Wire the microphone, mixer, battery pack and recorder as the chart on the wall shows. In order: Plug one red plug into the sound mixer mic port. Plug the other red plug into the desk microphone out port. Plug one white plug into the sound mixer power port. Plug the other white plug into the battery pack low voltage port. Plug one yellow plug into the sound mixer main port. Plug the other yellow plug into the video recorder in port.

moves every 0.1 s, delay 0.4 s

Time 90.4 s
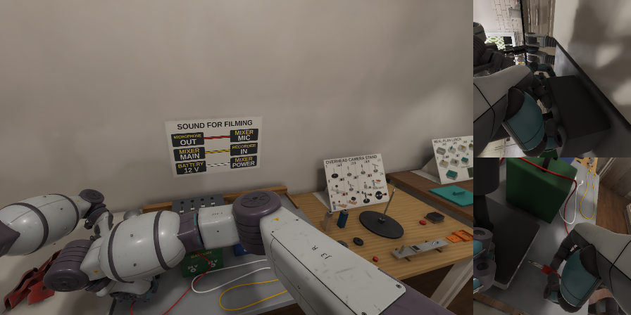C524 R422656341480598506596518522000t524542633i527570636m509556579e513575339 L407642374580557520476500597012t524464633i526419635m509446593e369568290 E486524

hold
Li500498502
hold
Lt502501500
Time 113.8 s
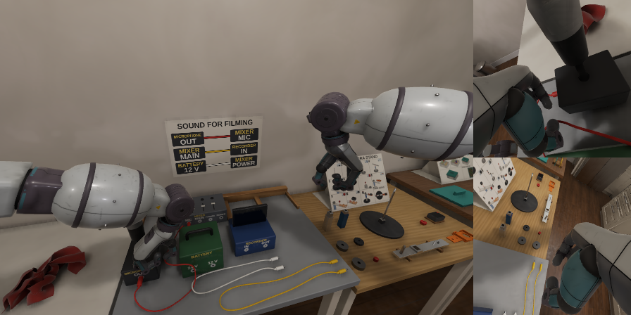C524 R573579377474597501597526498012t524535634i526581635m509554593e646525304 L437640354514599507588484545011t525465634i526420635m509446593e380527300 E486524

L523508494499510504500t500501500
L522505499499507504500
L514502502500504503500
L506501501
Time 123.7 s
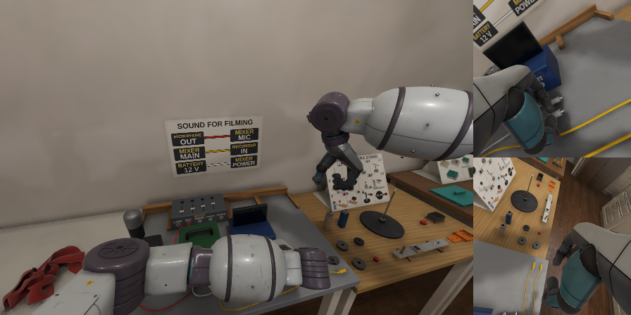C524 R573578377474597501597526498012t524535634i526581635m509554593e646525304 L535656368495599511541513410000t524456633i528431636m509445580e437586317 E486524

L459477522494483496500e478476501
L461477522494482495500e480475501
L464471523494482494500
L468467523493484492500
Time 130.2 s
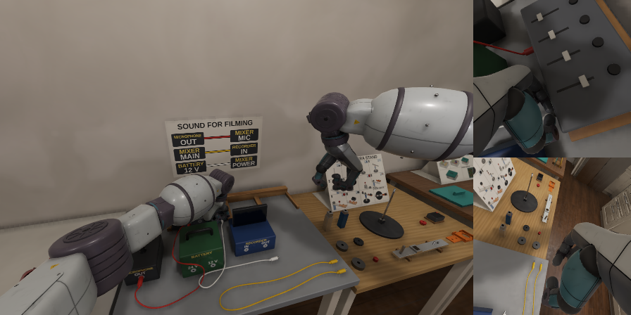C524 R573579377474597501597526498012t524535634i526581635m509554593e646525305 L481656423544586525581450531000t523455633i527431637m509444579e429580318 E486524

L498500505
hold
hold
hold
L499500503500501500500
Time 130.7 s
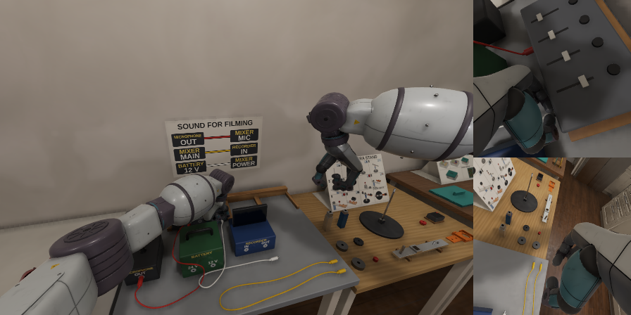C524 R573579377474597501597526498012t524535634i526581635m509554593e646525305 L481656423544586525581450531000t522454633i527431637m509444579e429580318 E486524

L499500501
L500500499500501500500
L500501497
L500501496500501500500
L501501495
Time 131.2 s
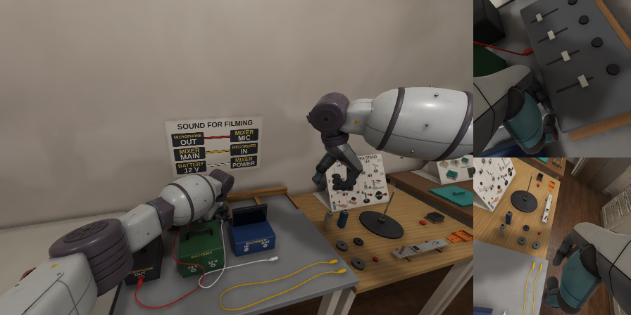C524 R573579377474597501597526498012t524535634i526581635m509554593e646525305 L481656423544586525581450531000t522455633i527431637m509444579e429580318 E486524

L501500495499501500500
hold
hold
hold
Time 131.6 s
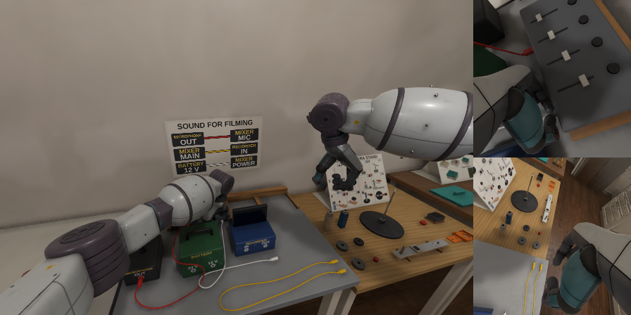C524 R573579377474597501597526498012t524535634i526581635m509554593e646525304 L481656422544586525582450529000t523455633i527431637m509444579e427580317 E486524

hold
L500500500
L499500502
L499500503
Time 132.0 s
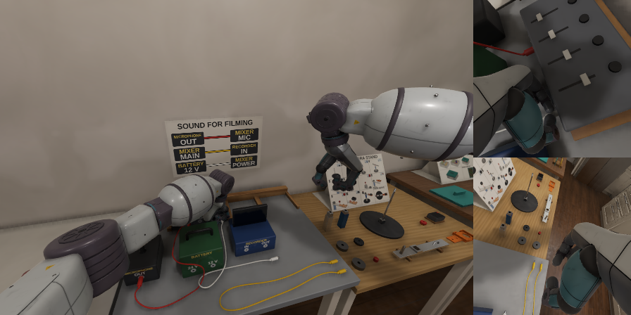C524 R573579377474597501597526498012t524535634i526581635m509554593e646525304 L481656421544587524582450529000t523455633i527432637m509444579e427580317 E486524

L499500505
L498500507t505481490
L498500507
L499500506
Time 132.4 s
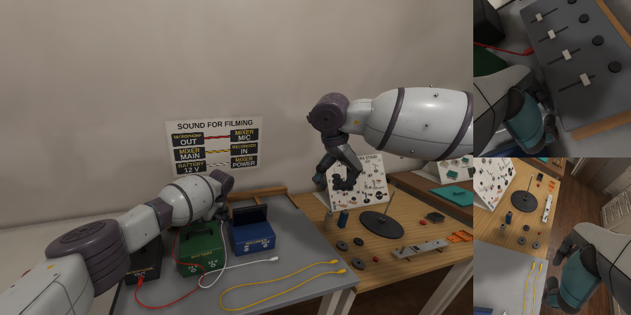C524 R573579377474597501597526498012t524535634i526581635m509554593e646525305 L481656422544587524582450529000t523454633i527431637m509444579e428580318 E486524

hold
hold
L499500504t504486493i503516490
L498500503t501495498i501506497
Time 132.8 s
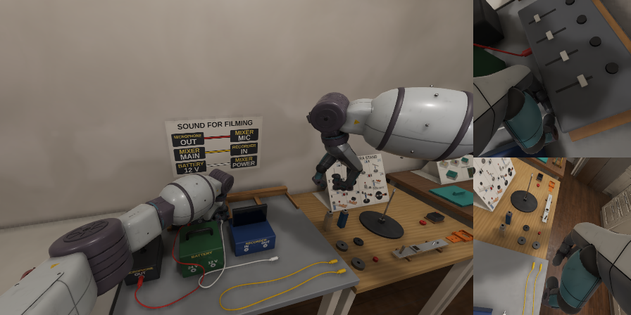C524 R573579377474597501597526498012t524535634i526581635m509554593e646525305 L480656423544587524582450529000t522454633i527431637m509444579e429579318 E486524

L498500503t500501500i499500500
Li498499500
Lt501501500
Lt501501500i500498500
Lt501503500i500496500
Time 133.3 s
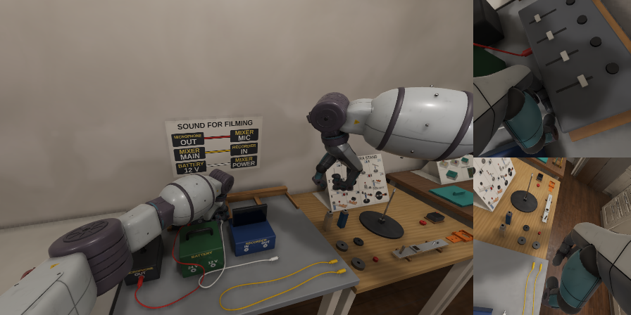C524 R573579377474597501597526498012t524535634i526581635m509554593e646525305 L480656423544587524582450529000t521455633i528431637m509444579e429579318 E486524

Lt501507500i499491499m500501504
Lt502511501i499490499m500500507
Lt502507500i499494499m500500507
Lt501502500m500500508
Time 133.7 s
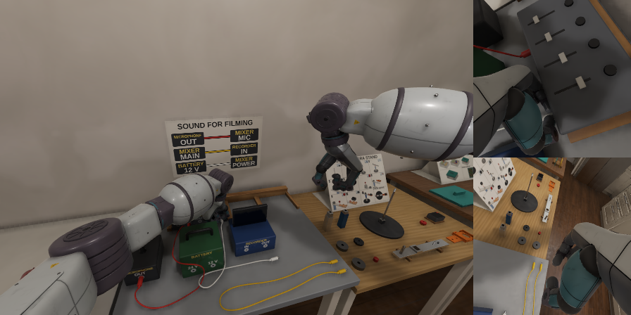C524 R573579377474597501597526498012t524535634i526581635m509554593e646525305 L480656423544587524582450529000t522457633i527429637m509444579e429579318 E486524

Lt501498500m499500507
Lm499501506
hold
hold
